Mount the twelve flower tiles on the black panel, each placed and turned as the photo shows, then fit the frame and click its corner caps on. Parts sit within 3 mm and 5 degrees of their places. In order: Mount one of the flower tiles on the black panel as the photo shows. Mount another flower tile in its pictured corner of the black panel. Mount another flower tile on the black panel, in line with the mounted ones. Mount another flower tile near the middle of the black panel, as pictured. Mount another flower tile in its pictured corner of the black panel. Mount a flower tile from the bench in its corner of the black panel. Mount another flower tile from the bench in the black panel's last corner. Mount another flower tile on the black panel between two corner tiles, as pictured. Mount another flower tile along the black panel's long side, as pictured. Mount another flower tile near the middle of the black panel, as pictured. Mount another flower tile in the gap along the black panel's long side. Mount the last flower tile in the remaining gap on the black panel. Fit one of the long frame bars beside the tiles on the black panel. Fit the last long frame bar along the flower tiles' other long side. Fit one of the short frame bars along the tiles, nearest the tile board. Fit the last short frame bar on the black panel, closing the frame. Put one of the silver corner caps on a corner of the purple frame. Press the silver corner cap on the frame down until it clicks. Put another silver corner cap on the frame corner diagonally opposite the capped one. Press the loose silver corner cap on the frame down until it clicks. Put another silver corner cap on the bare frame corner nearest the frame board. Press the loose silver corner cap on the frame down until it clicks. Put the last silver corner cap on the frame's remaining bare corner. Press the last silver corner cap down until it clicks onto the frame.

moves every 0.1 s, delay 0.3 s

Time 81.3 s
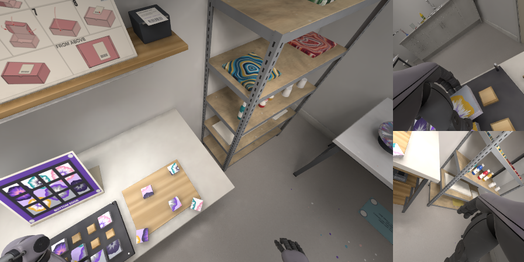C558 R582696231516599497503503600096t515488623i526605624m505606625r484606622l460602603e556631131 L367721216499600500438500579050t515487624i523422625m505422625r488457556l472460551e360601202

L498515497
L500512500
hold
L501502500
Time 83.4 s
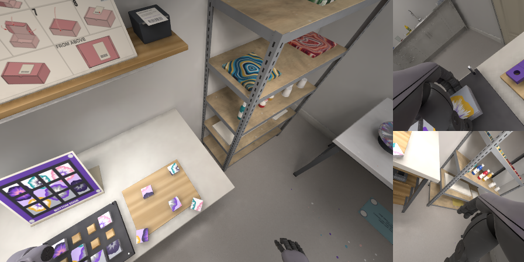C558 R582696231516599497503503600096t515488623i526605624m505606625r484606622l460602603e556632131 L363732210501600502446499584053t514488624i523420626m505420626r488457556l472460551e370616194

Lt500504500i500497500m500496500
Lt500502500i500497500r500501502l500501501
L500497500r500501505l500501504
L500490500t501499500r500503506
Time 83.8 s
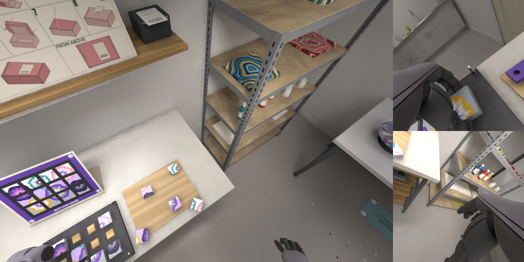C558 R582696231516599497503503600096t515488623i526605624m505606625r484606622l460602603e556631131 L363733210501600502446499584058t514491624i524418626m505417626r488457556l472460551e370616194

L501482502500499500500t501501500i500497500m500497500r500502507l500501505
L503475506500498500500r500501505l500501505
L510474514500494499500m500498500r500500504
L520481525500489499500l500501503
